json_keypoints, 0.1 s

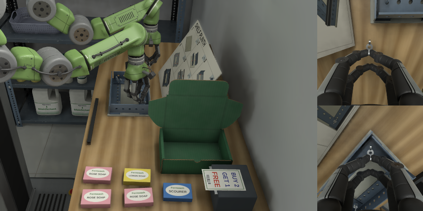R 471 51 49, 5 -9 -99, -69 -72 3, 0, tips 19 -5 146, 18 8 146, -18 5 145, -18 -4 145. L 521 331 56, 0 0 -100, -100 1 0, 0, tips 18 3 146, 18 -9 146, -18 -5 145, -18 4 145. Base. Camera 467 -964 791, 7 79 -61, 100 -4 6
{"right": {"points": [465.1, 61.6, 168.5, 478.3, 58.6, 48.8, 464.6, 44.1, 49.3], "thumb": [19.4, -5.0, 145.7], "index": [18.4, 7.7, 146.1], "middle": [-18.4, 4.9, 145.0], "ring": [-18.4, -4.4, 145.1]}, "left": {"points": [520.3, 331.4, 175.6, 510.5, 330.9, 55.6, 530.5, 330.8, 55.6], "thumb": [18.1, 3.4, 145.8], "index": [18.4, -9.4, 146.0], "middle": [-18.4, -5.0, 145.1], "ring": [-18.4, 4.3, 145.4]}, "base": [0.0, 0.0, 0.000]}

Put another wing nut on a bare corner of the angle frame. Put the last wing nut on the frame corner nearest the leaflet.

{"right": {"points": [465.2, 61.9, 157.8, 478.7, 59.1, 38.1, 464.7, 44.3, 38.6], "thumb": [19.3, 20.0, 129.7], "index": [17.4, -31.2, 118.1], "middle": [-18.4, -29.6, 119.7], "ring": [-18.4, 30.2, 118.9]}, "left": {"points": [520.5, 331.6, 175.5, 510.6, 331.2, 55.5, 530.6, 331.1, 55.5], "thumb": [18.2, -22.6, 128.8], "index": [18.4, 29.1, 119.5], "middle": [-18.4, 30.1, 119.1], "ring": [-18.4, -31.9, 118.3]}, "base": [0.1, -0.1, 0.000]}
